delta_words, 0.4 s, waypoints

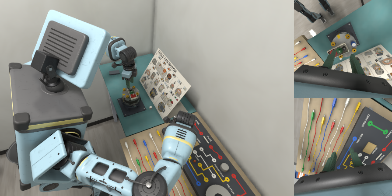R 167 782 388, 0 100 -1, 48 1 87, 42. L -85 737 769, 1 100 -1, 31 1 95, 45. Base. Camera 1794, 2 75 66, 100 -3 0

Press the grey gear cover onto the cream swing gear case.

R right 0 tipaway 0 L left 68 down 37 away 141 ccw 12 open 11 B500500500
